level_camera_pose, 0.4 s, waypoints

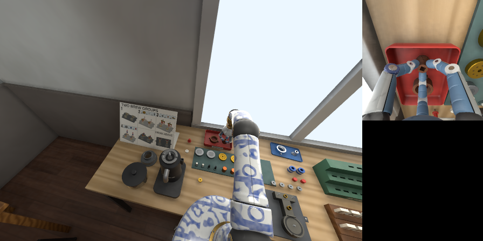R 330 810 593, 1 100 0, -68 1 -74, 18, tips 0 -16 146, 14 9 146, -15 9 146. Base. Camera 845, 0 71 70, 100 0 0
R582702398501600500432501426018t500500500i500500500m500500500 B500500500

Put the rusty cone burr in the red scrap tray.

R583698398501600500432501426025t500495500i504503500m495503500
